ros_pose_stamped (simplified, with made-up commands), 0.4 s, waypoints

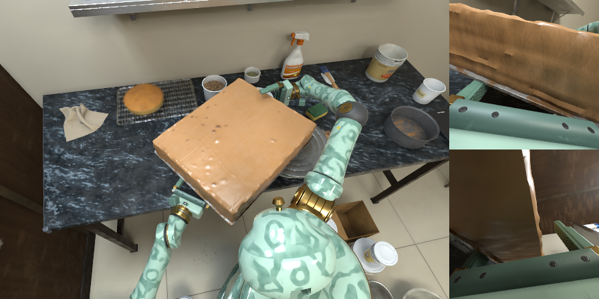R 423 -558 1095, 56 82 -9, 4 8 100, 110. L 435 -159 1033, 15 -99 -7, -99 -15 -1, 110. Camera 189 89 1779, 29 -46 -84, -83 -56 2
right_pose: {position: {x: 0.4230, y: -0.5581, z: 1.0954}, orientation: {x: 0.215, y: 0.706, z: 0.643, w: 0.204}}
right_gripper: {position: 0.1100}
left_pose: {position: {x: 0.4353, y: -0.1592, z: 1.0331}, orientation: {x: 0.554, y: -0.478, z: 0.520, w: 0.441}}
left_gripper: {position: 0.1099}

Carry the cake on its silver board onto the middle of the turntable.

right_pose: {position: {x: 0.3421, y: -0.6151, z: 1.1020}, orientation: {x: 0.257, y: 0.698, z: 0.621, w: 0.245}}
right_gripper: {position: 0.1099}
left_pose: {position: {x: 0.3995, y: -0.2195, z: 1.0368}, orientation: {x: 0.515, y: -0.526, z: 0.488, w: 0.469}}
left_gripper: {position: 0.1100}
